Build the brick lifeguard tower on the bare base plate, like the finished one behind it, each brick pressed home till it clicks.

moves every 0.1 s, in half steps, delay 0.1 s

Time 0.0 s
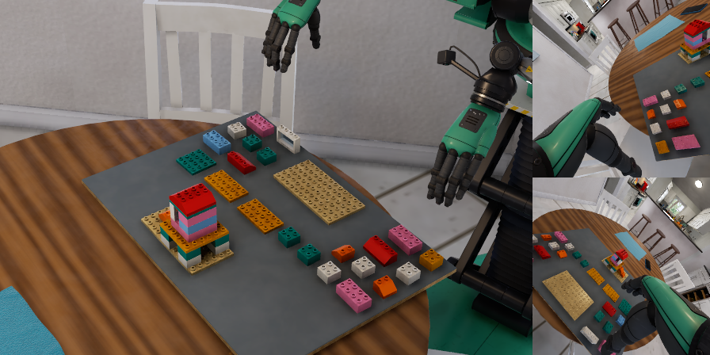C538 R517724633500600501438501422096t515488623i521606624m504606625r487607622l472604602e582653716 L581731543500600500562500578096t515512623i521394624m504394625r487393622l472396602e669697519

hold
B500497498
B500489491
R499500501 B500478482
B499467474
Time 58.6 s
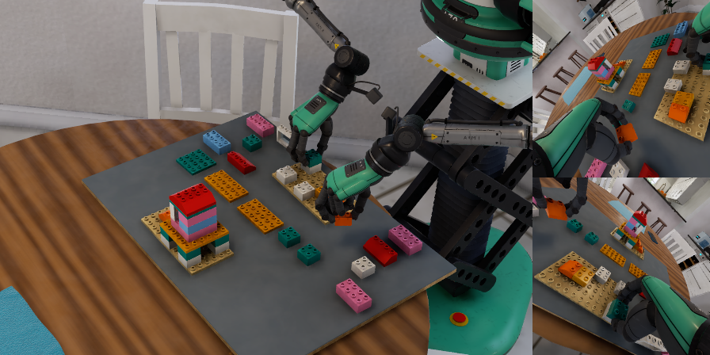C538 R525778620499600499417499445025t514526624i523566624m506566624r490543556l478541551e508708708 L537767561500600499600501503027t515475624i524433625m506433625r490460558l479460553e643704544

L497504497503500500500l500499499
Lt501487497i499507498m500506498r500499499l500499499
Rt505533488i499485496m500486495 Lt501485496i499507498
R503520500t503521494i499491497m500491497 L499500499500502500500t501486496r499499499l500499499
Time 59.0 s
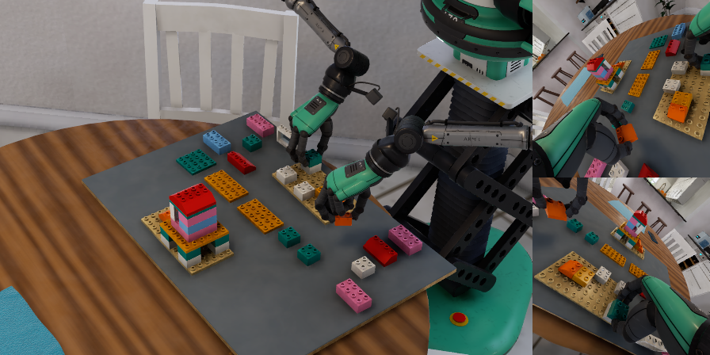C538 R525778620499600499417499445025t514526624i523566625m506566624r490543556l478541551e508708708 L537767561499600500600501502027t515475624i524434625m507433625r490459557l478459551e643705544

R501508501501500499500t500503500i500498500m500498500 L497500503500510500500t501485496r499499499
R500500500t500499500i500501500m500501500 L496498510500524500500t501484496i499508498m499507498r499499499
R500500500500500500500t500499500i500501500m500501500 L495496518500542500500t502482496i499509498m499508498r500498499
R501498501t500499500i500502500m500502500 L497494528500558500500
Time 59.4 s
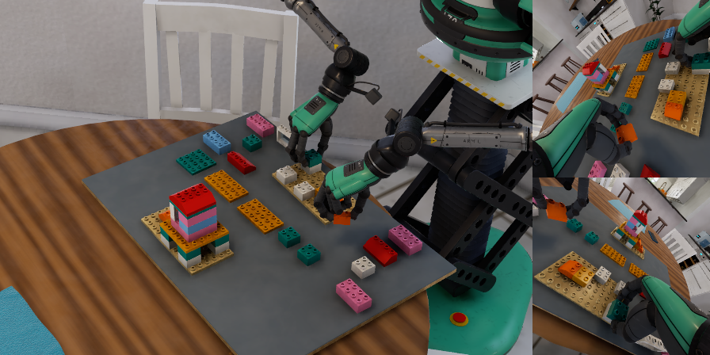C538 R525778619500600500417500445030t513523624i523567625m506567624r490543556l478541551e508708708 L537767562500600500599500486027t514475624i524433625m506433625r490458556l478458551e643705544

R501496501t500499500i500503500m500502500 L497494537500572500500t502483496m500508497r500499500
R500488500t501495500i500505500m500506500r500499502l500499501 L496496540500580500500t501486496i499508498m500507497
R500474500t501496500i500505500m500505500r500499504l500499503e497484500 L494496539500582500500t501488497i499506498m500506498
R496456504500494500500t501498500m500503501l501497504e496472513 L494496539500582500500t501489497m500505498
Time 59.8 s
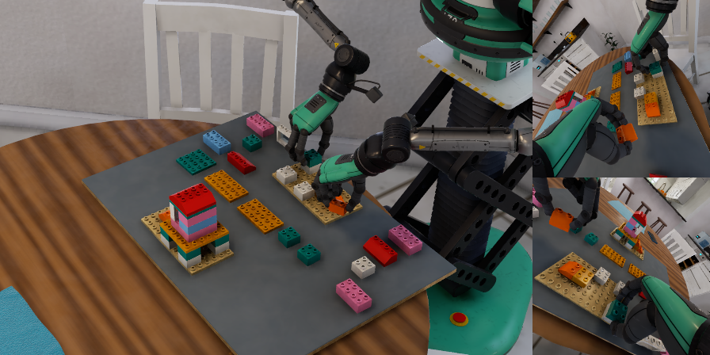C538 R525777620500600500417500445037t514520624i523572625m506572624r490542557l478541552e508708708 L536766569500600500583500444027t515475624i524433625m506433625r490457556l478458551e638706544

R486440511500476500500m501501501r500499506l501499505e496458545 L494496539501582501500t501489498i499505499
R470438521500454500500i501500501e501450579 L496498540501584501500t501488497i499506499
R456460532501434499500r500499505l500500502 L494498539500582500500t501485497i499507499m499506498
R450490537501424499500i501500500r500500502l500500502 L494500539499580501500i499507498
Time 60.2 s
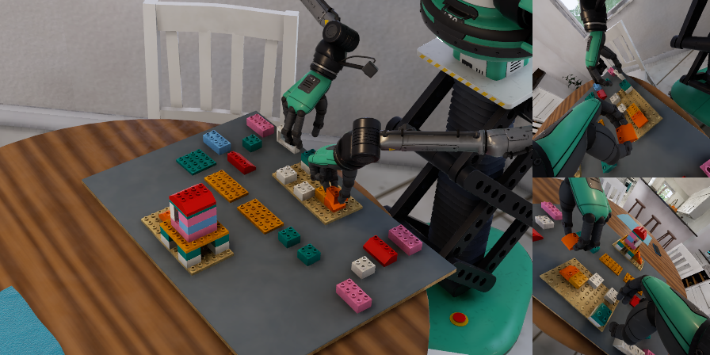C538 R520765623500600500436500423040t514519624i524574626m507574625r490541564l479539557e508698722 L535766578499600501531501405027t515475624i524433626m506433625r490457556l478458551e622709549

R450506537501422499500r500500502 L492500535499576501500t501486497e424498531
R450514534500426500500l500500502e519470557 L495500532500572500500t501488497e427494534
R454516530499432499500 L497502528500566500500t501489497i500506498m500505498e431496536
R456518529499436499500 L497502528500560500500t501490498i500505499e440498536
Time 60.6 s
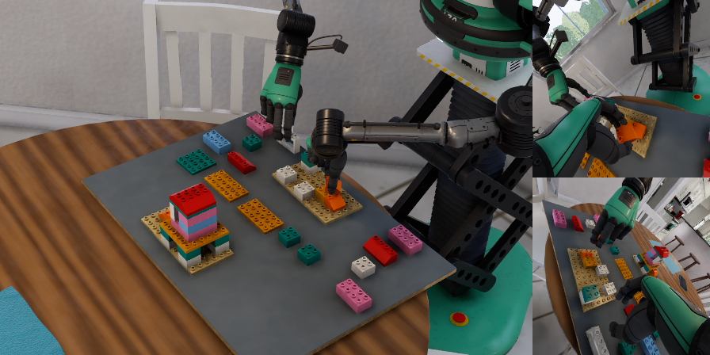C538 R510767630501600501483501402040t514519624i524574625m507574625r490541566l478539559e512692734 L534766585499600502480501402027t514475624i524433625m506433625r490457556l478458551e607709555

R458520529500438500500 L495504527500558500500t501489498e444496537
R458522529500438500500 L494506528500558500500t501486496i499507498m500506498
R460524528500438500500e499534493 L494508528500560500500i499507498
R460526528500436500500e496544484 L497512528500560500500
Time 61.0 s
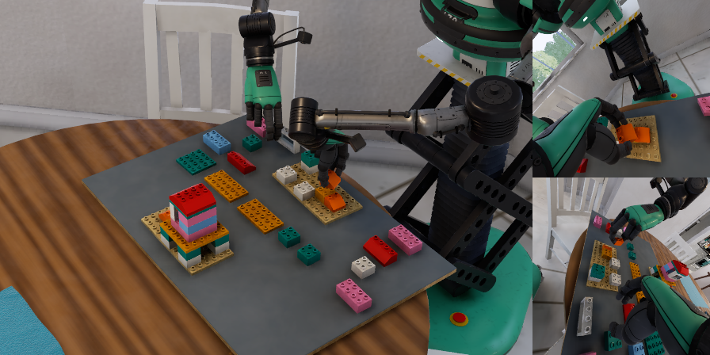C538 R501772636500600501525501403040t514519624i524574625m507574625r490541566l478539559e512695734 L533767591499600502442501419027t514475624i524433625m506433625r490457556l478458551e596708563

R461528529500434500500e492538472 L495516530500562500500t501485496
R466524525499442501500e491524467 L495524524499550501500t502483496i499509498m500508498
R476518518499458501500e492514472 L497526514499532501500t502482495m500508497
R486512511500476500500 L501522504499514499500
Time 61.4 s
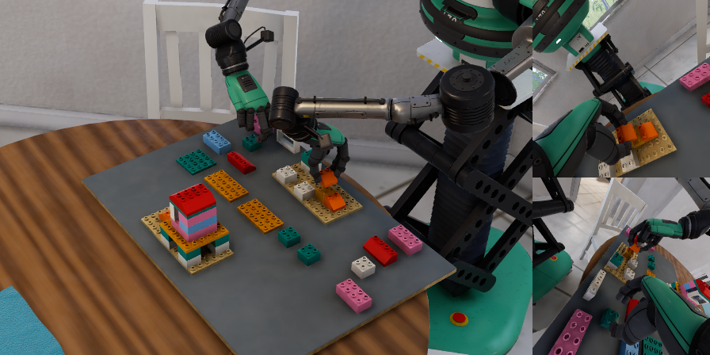C538 R494777641500600500560500420040t514519624i524574625m507574625r490541566l478539560e511701729 L531771596499600502418501443027t514475624i524433625m507433625r490457556l478458551e589709571

Lt502483496
L500502500500500500500t502484496i499508498m499507498
Lt502485496
L501500501i499507498
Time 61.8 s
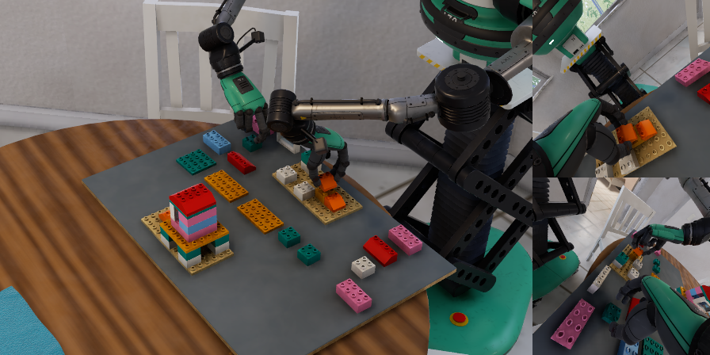C538 R493777642501600501564500423040t514519624i524574625m507574625r490541566l478539560e510701728 L532773596500600502416501445027t515475624i524434625m506433625r490457556l478458551e588709572

Lt501486497m500506498
Lt501487497
R500510500 L500504500500498500500
R501530501 L501514499497496500500i499506498
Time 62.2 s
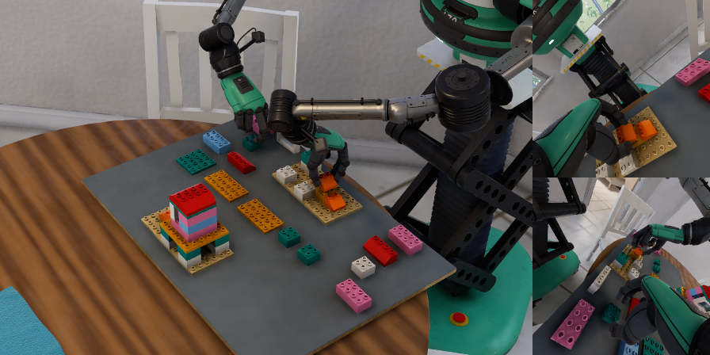C538 R493778642500600501564500423040t514519624i524574625m507574625r490541566l478539560e510702728 L532773596500600502417501445027t515475624i524434625m506433625r490457556l478458551e588710572

R501538501t501504500i500496500m500495500 L501518499497496500500
R500526500 L501510496
R500510500t500504500i500496500m500495500 L501502499t501485497i499507499
R501504499t500503500i500496500m500497500 Lt502483496i499508498m500508497
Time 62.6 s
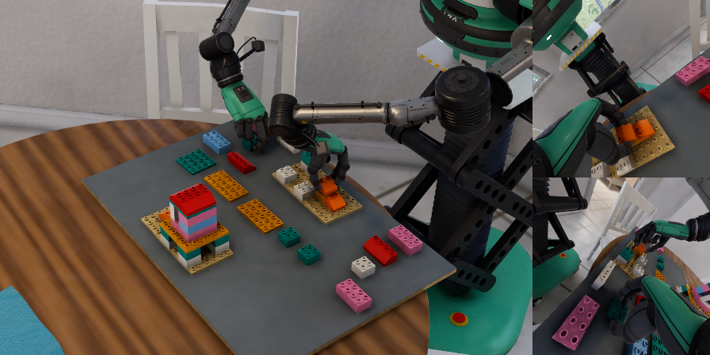C538 R494783642501600501564500423032t515523624i524570625m507569625r490541566l478539560e510704726 L532775596500600501418501443027t514475624i524433625m506433625r490457556l478458551e588711572

Rt500503500 L500502503i499509498
R500500500t500499500i500501500m499500500 L499502504t502484496i499508498m499507498
R501492499500502500500t501515497i499494499m499493498r500500498l501500499 Lt502485496i499507498
R503482494500508500500t503529490i498487496m499486494r500500497l501500497 L496502501m499506498
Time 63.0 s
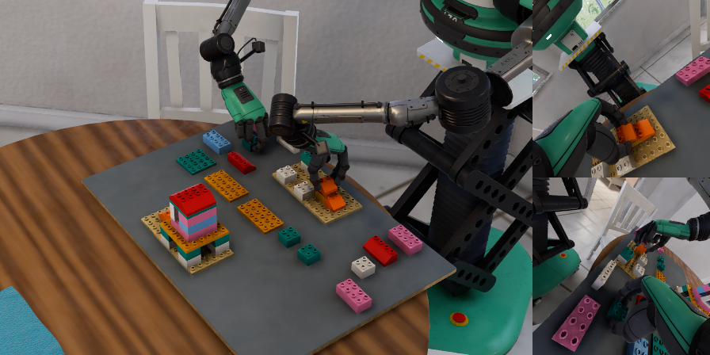C538 R494783642501600501563500422029t515524624i524568625m506568625r490541566l478539559e510704727 L532775596500600501418501443027t515475624i524434625m506433625r490457556l478458551e588711573

R510472485500524500500t504535487i498483495m500483493 L496502499t502476493i498511497m500511496r500501501l500500501
R519470471501546501500t503530489i498485495m500485494r500500497l501500497 L499502496t504464486i497518494m500517493
R523470461501562501500t502527490r500500497e502470520 Lt504463484i497520493m499519492
R526472455499568501500t502523493i498488497m499487496r500500497l501501498 L501506499t504463484i498521493r500499499
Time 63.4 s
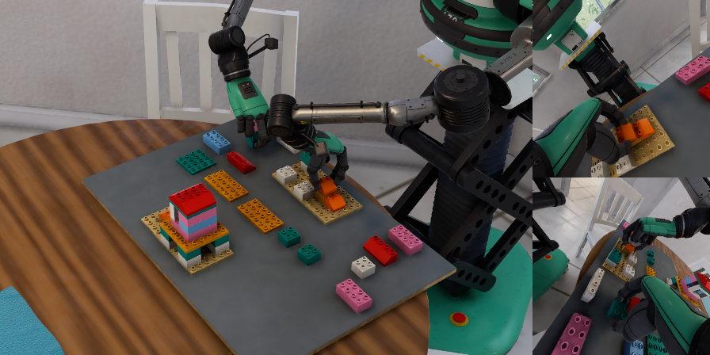C538 R497778637500600502539502408026t515526624i524567625m507567625r490541562l479539556e511700730 L532776596500600501418501443026t515473624i523433625m506433625r490458557l478458551e588711573

R523476461497558500500t501519494i498490497m499489496r500500497l500500498 L503514500t504464485
R519484471499542499500t501516496i499492498m499491497l500500498 L504530499t504466486i498520493l501500499
R509492483499524499500t501513497i499493499m500492498r500501497l500500498 L503534497t504469488i498517494m500516493
R504498493t500511498i500494499m500493498l500501498 L503530497t504472490i498515496m500514495
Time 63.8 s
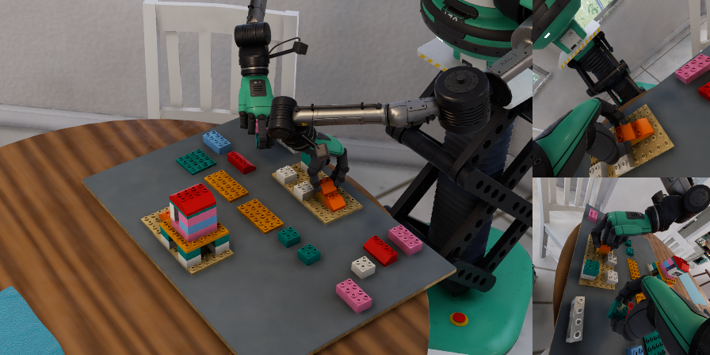C538 R500774631500600501510501400027t515526624i524568625m506567625r490540559l479539553e511697731 L532777596500600501418500443025t514474624i524434625m506434624r490457556l478458551e588711573

Rt500510498m500494498 Lt503473491i498513496m500512496
Rt500510498i499496499r499501498l500501499 Lt504471490i498514496m499513496
Rt501509498m500495498l500501499 Lt504469489i498515495m499514495
Rt501508498i499497499m500496498r499501499 Lt504467488i498517495m499515495
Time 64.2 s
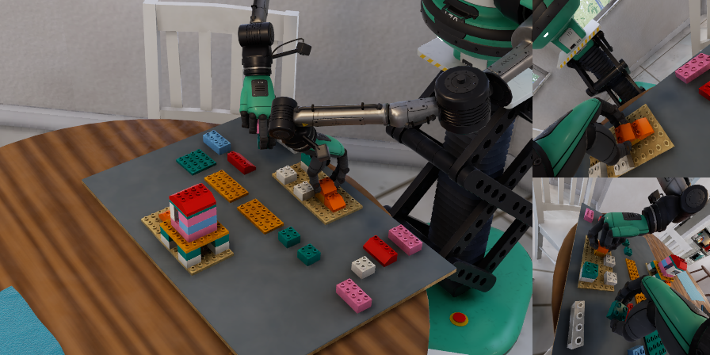C538 R501774631500600500508500400027t515525624i523567625m507567625r490542556l478541551e511696731 L532777596500600501418500443025t514475624i524434625m506434624r490457556l478458551e588712573

Rr500501499l500501500 Lt505465486m500516494
R496502496t500509498i500496499 Li497518494
R494502494t501514497i500494499m499493498r500501500
R496502496t501518495i499492498m499491497
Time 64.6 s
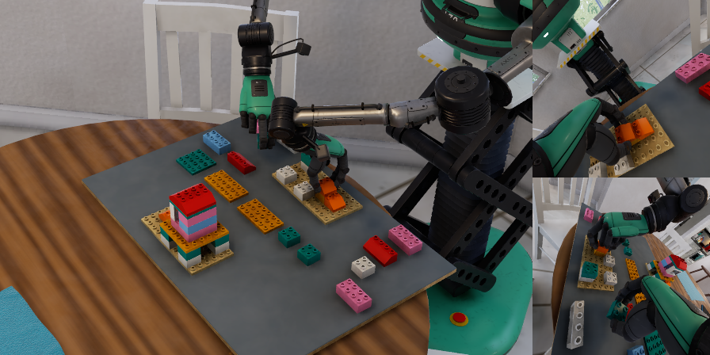C538 R501774630500600500508500400027t515525624i524567625m506567625r490543556l478542551e511697731 L532777596499600501418500443025t514474624i523434625m506434624r490457556l478458551e588712573

Lt505465487
hold
R499500499501502499500t501516496 L501524496t503474491i499513496m499512496
R502500493501508499500 L501514499t501491498i500505499m500504499
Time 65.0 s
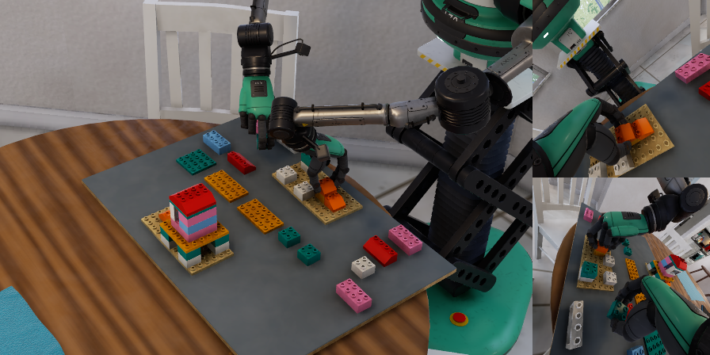C538 R501774630500600501508501400027t515525624i524567625m506567625r490543556l478542551e511697731 L532777596499600501418500443025t514475624i523434625m506434624r490457556l478458551e588712573

R503498486500518500500t501515496 L501502499500500500500t500501500i500499500m500499500
R510496476501532501500 L500500500t500501500
R519494468501548501500m500492498 L500500500t500501500i499498500m500498500
R528492459500560500500 L500498500t500502500i500498500m500498500
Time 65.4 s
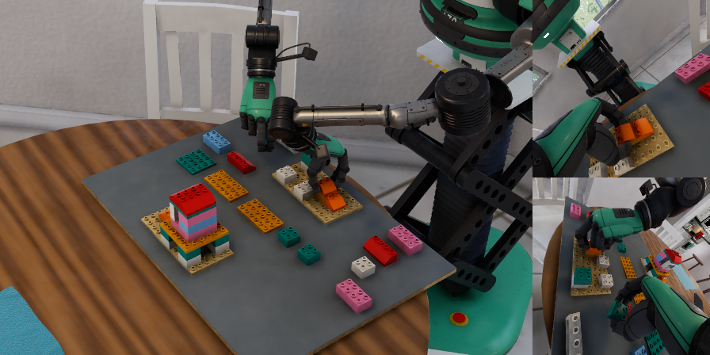C538 R502774626500600502486502401027t515525624i524567625m506567625r490543556l478542551e510696728 L532777596500600501418500443030t514477624i523432625m506432624r490457556l478458551e589712573

R528490454500570500500e491528459 L501492499t500505500i500495500m500495500r500501501l500501501
R528492451500574500500t500514497i499493499e490536440 L501478499500498500500t501504500i500495500r500501502
R528494448499576501500t500513497m500493497e489534425 L501462496500494500500i500496500m500496501r500502506l500501504
R526496452499570501500i500494498e492528416 L509450469500474500500r500501504l501503505e528476459
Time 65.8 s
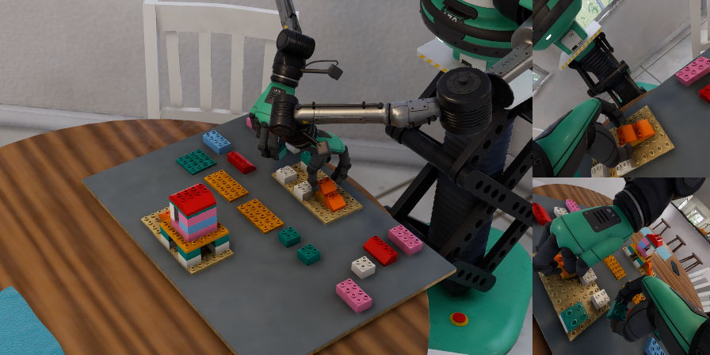C538 R508772616501600502441502420027t514525624i523567626m506567625r490543556l478542551e508702717 L532773595499600501419500442039t515481624i523427625m506427624r490458558l478459552e589710571

R522502459499562501500t501511498i500495499m500494498e497526419 L518446438500448500500t500500501r500501507l501502506e553476437
R516510473500542500500t501510498i500496499e501520441 L527464410500426500500r500501505e578486425
R512518486500522500500i499496499 L531488400501416499500r500501503l500499503e590500429
R504514496500510500500m500495498 L533510396501412499500r500500502l500500501e597508437
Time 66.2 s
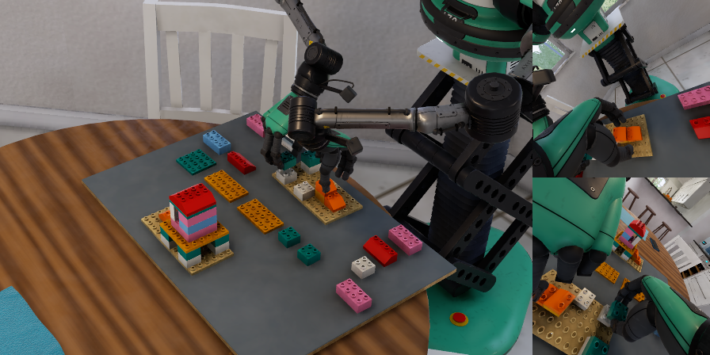C538 R512774610500600501419501442027t514525624i524567625m507567625r490543556l478542551e508706705 L537766579499600500453500412040t515481625i523426625m506426625r490460565l479461558e603707557

R501506499t501510498 L532518397500410500500l500500501e599508447
L532526397500410500500e600510457
Rt501511498 L532528397500412500500e595508466
Rm499494499 L530534402500416500500e585508476
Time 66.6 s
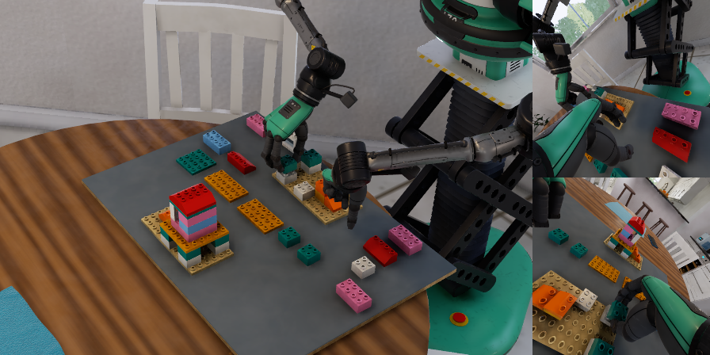C538 R512775610501600501418501443027t514525624i524567625m507567625r490543556l478542551e508707704 L543770558500600500515500401040t515481625i523426625m506426625r490459566l478461559e623709548

L527532410500424500500e575504483
L521524432501442501500
Rt501510498 L514516456499462501500
Rt501509498m500495498 L505508482499482501500
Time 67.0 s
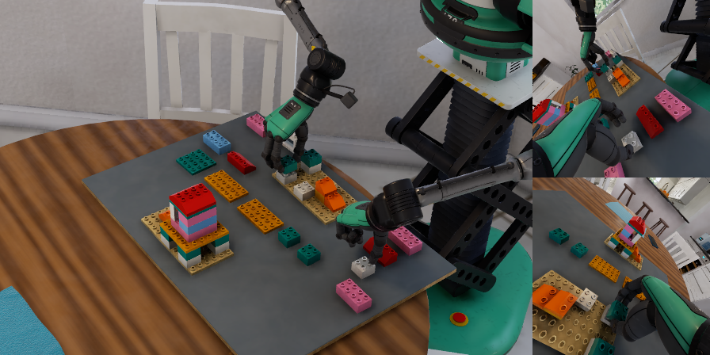C538 R512775610500600501418501443027t515525624i524567625m506567626r490543556l478542551e508707704 L547776543500600501555501417040t515481625i523426625m506426625r490459566l478461559e635710546

Rt500508498i500496499
Ri500497499m500496498 L500500500
hold
Rt501511498i499496499m500495498
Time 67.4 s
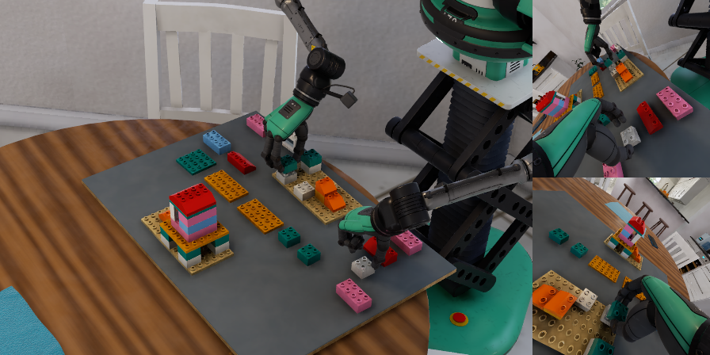C538 R512775610500600501418501443028t514524624i524567625m506567625r490543556l478542551e508707704 L547776543499600500557501418040t515481625i523426625m506426625r490459566l478461559e636710545

Rt501514497i499494499m500493498
R501500501t501515496i499493498m500492497
R503500503
Rt501514497i499494499
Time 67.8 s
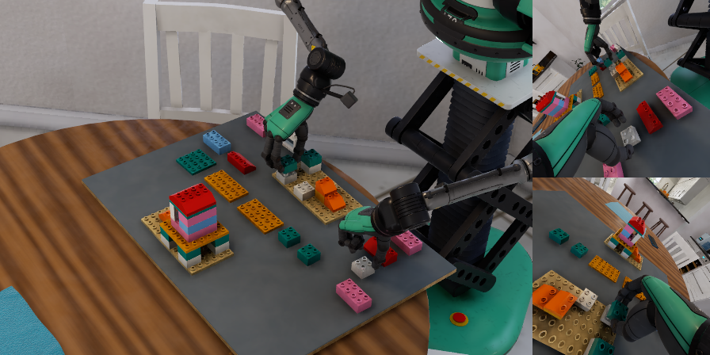C538 R512775610500600501418501443027t515525624i524567625m506567625r490543556l478542551e508707704 L547776543499600500557501418040t515481625i523426625m506426625r490459566l478461559e636710545

hold
R500498500
hold
R500502500t501511497i500495498m500494498 L500508500
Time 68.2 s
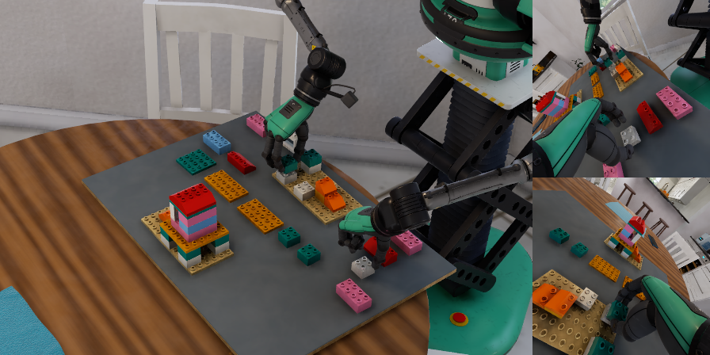C538 R512774610500600501418501443027t515525624i524567625m506567625r490543556l478542551e508707705 L547776543499600500557501418040t515481625i523426625m506426625r490459566l478461559e636710545

R500510500t501510498i500495499 L500526500
R501514499t500509498i500496499m500495498 L499534501499498499500t500494499i501504500m500505500
R503508497t501511497m499494498 L500526503
Rt501511498 L500512500500500500500t500495500i500504500m500505500
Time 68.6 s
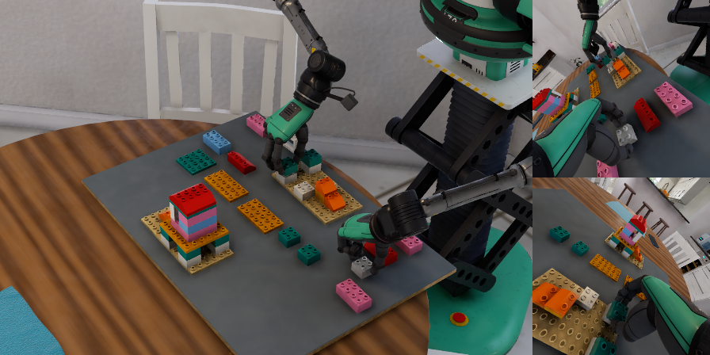C538 R512776610500600501418501443027t514525624i524567625m507567625r490543556l478542551e508708704 L547781543500600500558500418033t515477624i524429625m506430625r490459566l478461559e634712546

R504500501i499495499 Lt500497500i500504500m500504500
R501500504t501513497i499494499m500493498 Lt501500500i500501500m499500500
Lt501487497i499505499m500506498r500500499l500500499
R497500503t501512497m500494498 L500494503500498500500t503472491i498512497m499513495r500500497l501500497
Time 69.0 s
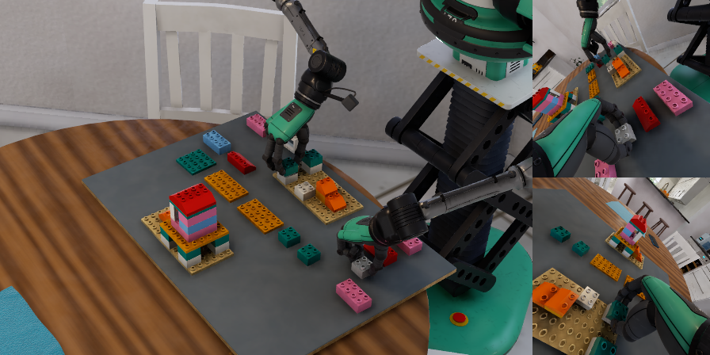C538 R512776610500600501418501443027t515525624i524567626m506567625r490543556l478542551e508708704 L547782543500600500557500418029t515475624i524431625m506431625r490459566l478461559e634712546

R496500501t501510498i499495499 L500482508500494500500t504466486i498516495m500517493
Rt501517496i499492498m500491497 L494466525500482500500t503470488m499516493r500500497l501499497
R497500497t503528491i498487496m499486495r500500501 L488450554500462500500t502472490m499516494r500500497l501499497
R500502497t503533488i498485495m499484493 L483442580500446500500t502475492i498515496m499515495r500500497e551464490
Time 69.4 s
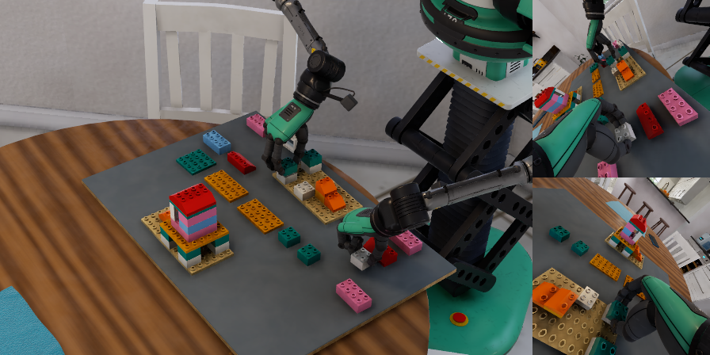C538 R512776610501600501418501443026t515525624i524566625m507566625r490543556l478542551e508708704 L546776548500600500568500426026t515472624i524432625m506432625r490460562l479460555e639710545

R501504499i498485495m499484493r500500499 L483440592500438500500t501479493i499512497m500512496r500500497l500500498e544460491
R503514503r500500499 L484450585501444501500t501483495i499509498m500510497r500500497l500500498
R503528503t504531489m499485494 L488466565501458501500t500487497i499507499m500507498l500500498
R501534501t504529490i498486496 L491482537503474500500t500490498i499505499m500506498r499499497l500499498
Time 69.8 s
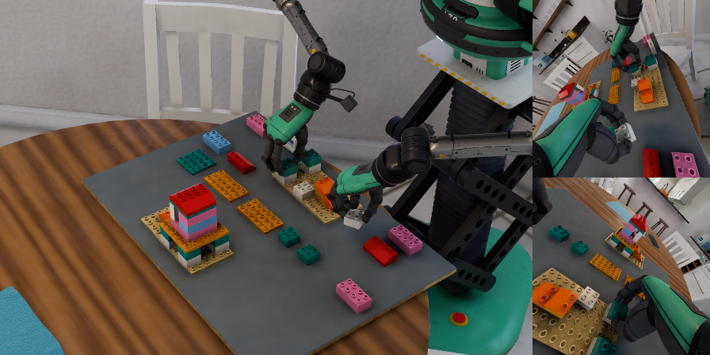C538 R512778610500600500418500443025t514525624i524566625m506566625r490543556l478542551e508708704 L543766564499600499590500456027t515474624i523432625m506432625r491460559l479460553e646703544

R501528501t504528491i498487496m500486495 L494492514t500491498
Li500504499m500505498
R501528504 L497502497r500498499l500499499
Lt500489497i500505499m500506498
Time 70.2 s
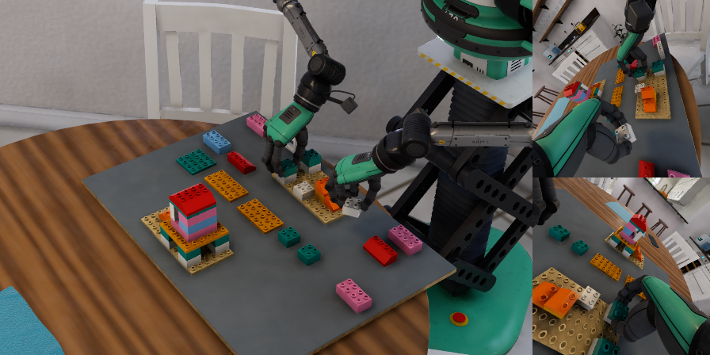C538 R512778610500600500418499443025t514525624i523565625m507565624r490543556l478542551e508709704 L543765566500600500592500461027t515474624i524432625m506432625r490458556l478459551e646703544

Lt500487497m500507498
R503526503t504530490 Li499506499
L496502496t501486497
hold
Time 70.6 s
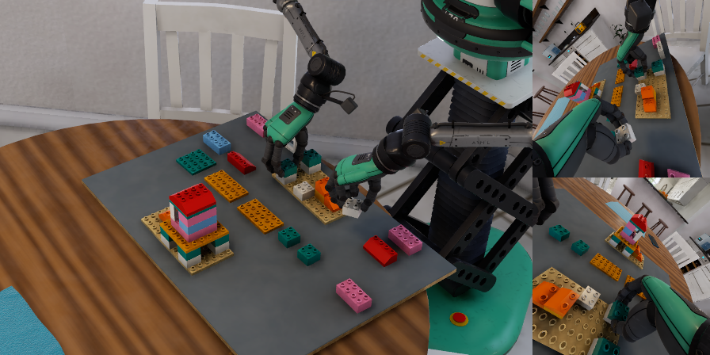C538 R512778610500600500418499443025t514525624i523565625m507565624r490543556l478542551e508709704 L543765566500600500592500461027t514474624i524432625m506432625r490457556l478458551e646703544

L496502496t501487497
Lt501489497
Lt501490498i500505499m500506498
Rt503527492i499488497m499487496 Lt501491498
R501516501t501512497i499495498m499494498
R500504500501500499500t500499500i499500500m500500501 Li499504499
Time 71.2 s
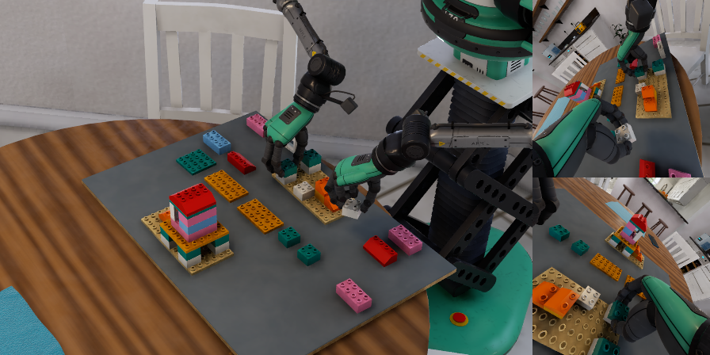C538 R512778610500600500418500443026t514525624i524566625m507566625r490543556l478542551e508709704 L542765566500600500592500461027t514475624i524432626m507432625r490457556l478458551e646703544

R500500500500500500500i500501500m500501500
Rt500499500i500502500m501502500
R501496501t500499500i500502500m500502499
R501492501t500497500i500504500m500504500
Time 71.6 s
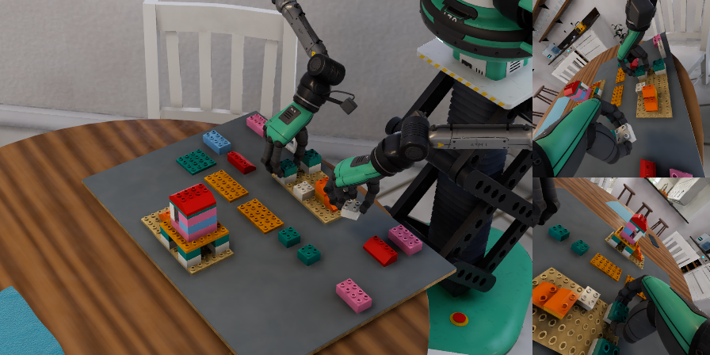C538 R512778610500600500417500443031t514522624i523568625m507568625r490543556l478542551e508709704 L542765565500600500592500461028t515475624i524432625m507432625r490457556l478458551e646703544

R500482500t501496500i500506500m500506500r500499502l501498502 L498496510500494500500t501490498
R499470501t501498500r500498506l500499503e496480504 L495492524500484500500
R484460524r500499504l501498506e494472528 L491486551500466500500e492504500
R465460553e496470562 L485478576500448500500e479520504
